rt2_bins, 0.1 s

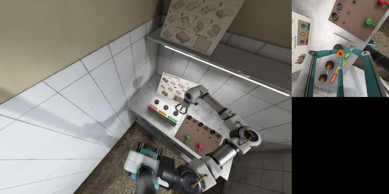R 516 -174 233, 0 0 -100, -93 36 0, 19, tips 0 -16 199, 14 8 199, -14 8 199. Base. Camera 49 12 1095, 51 17 -85, 31 -95 -1

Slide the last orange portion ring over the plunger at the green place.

0 130 131 124 128 128 128 248 128 128 128 128 128 128 128 128 128 128 128 128
